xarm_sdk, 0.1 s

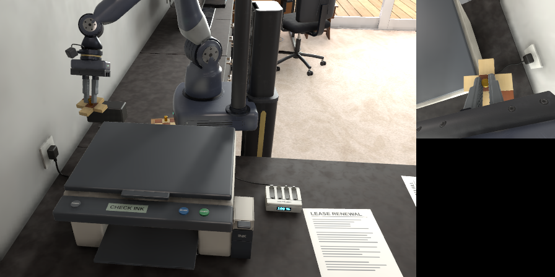R 425 264 301, 7 42 -90, 98 -17 -1, 13. Base. Camera 101 1356 855, -4 -84 -54, -100 4 0
arm.set_servo_cartesian([425.3, 263.9, 301.1, -179.5, -25.4, 79.8])
arm.set_gripper_position(104)
base.move(0.0, 0.0, 0.0)

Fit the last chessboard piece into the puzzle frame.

arm.set_servo_cartesian([424.0, 263.7, 302.0, -179.6, -25.5, 79.8])
arm.set_gripper_position(3)
base.move(-42.0, -13.6, 0.0)
